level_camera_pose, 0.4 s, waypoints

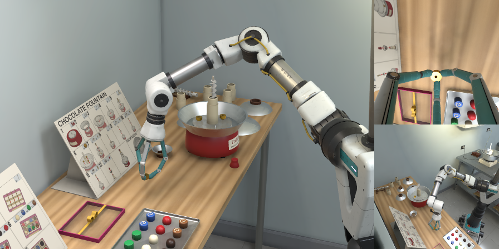R -140 996 1759, -18 98 -4, 67 9 -74, 17, tips 0 -17 198, 13 8 198, -11 7 198. Base. Camera 1078, 0 42 91, 100 0 0
R465749690482598496567509426017t500500500i500500500m500500500 B500500500

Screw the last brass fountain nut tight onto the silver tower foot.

R485737714484599505524509403003t500519494i479486490m522486490
